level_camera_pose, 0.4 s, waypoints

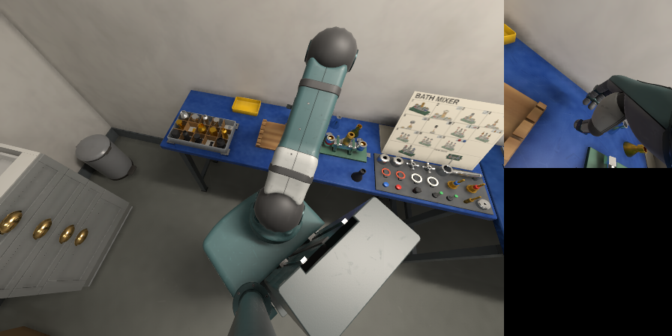R 260 756 693, 2 100 1, 34 -1 94, 35, tips 15 22 124, 21 72 126, 4 72 125. Base. Head -38 62. Camera 856, 0 88 47, 100 0 0
R565689423502600501534499594035t500500500i500500500m500500500 B500500500 E500500

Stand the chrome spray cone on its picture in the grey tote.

R591689427501600500548499588035 E499500
